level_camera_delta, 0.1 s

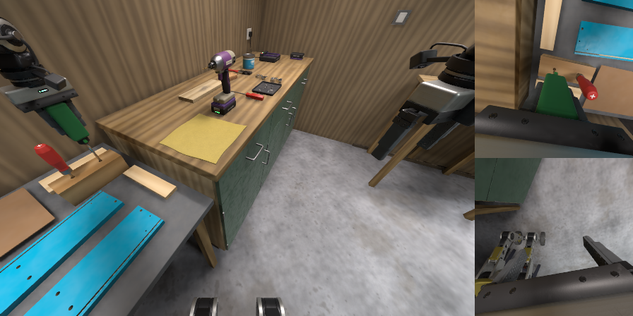R 330 202 239, 0 100 0, 97 0 26, 110. L -480 251 392, -2 100 2, -50 0 -86, 42. Base. Head 0 44. Camera 463, 0 70 72, 100 0 0

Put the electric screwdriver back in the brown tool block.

R500500500500500500500 L500504500500500500490 B500500500
